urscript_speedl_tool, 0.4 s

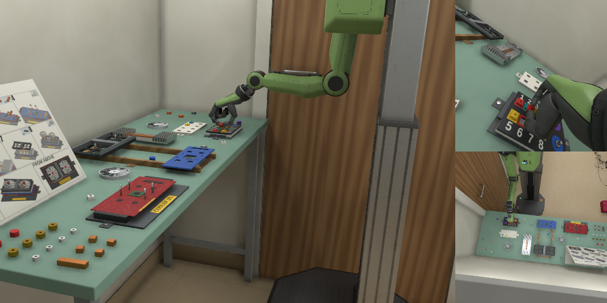R -13 419 1776, -13 99 0, -95 -12 28, 4, tips 18 33 106, 18 60 108, 6 45 62, -11 43 56. Base. Camera 454, 1 28 96, 100 -3 0

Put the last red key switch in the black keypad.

speedl(in_tool([0.001, -0.042, 0.007, 0.00, 0.00, 0.00]), a=5)
rq_move(255)
set_thumb([0.000, 0.000, 0.000])
set_index([0.000, 0.000, 0.000])
set_middle([0.000, 0.000, 0.000])
set_ring([0.000, 0.000, 0.000])
set_base([0.000, 0.000, 0.000])
